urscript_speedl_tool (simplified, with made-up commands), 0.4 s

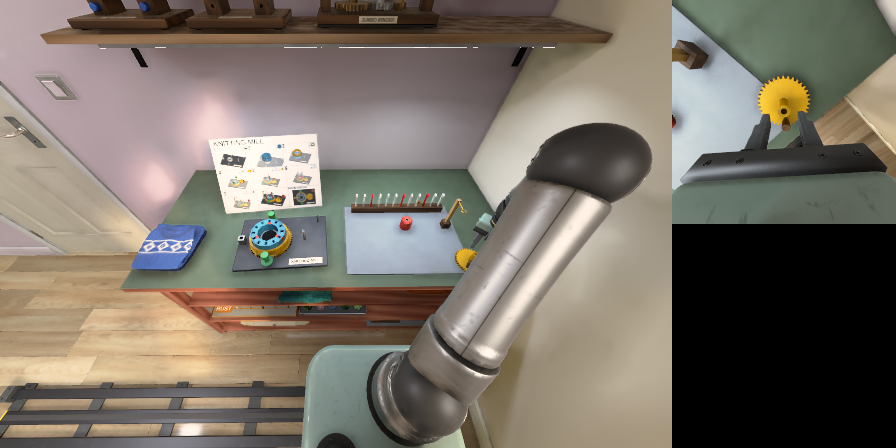R 488 628 421, 1 100 0, 74 0 -67, 38. Base. Head 0 50. Camera 724, 0 77 64, 100 0 0

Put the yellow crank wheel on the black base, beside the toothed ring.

speedl(in_tool([-0.003, 0.000, 0.081, 0.00, 0.00, -0.06]), a=5)
rq_move(166)
set_base([0.000, 0.000, 0.000])
set_head([0.00, 0.00])
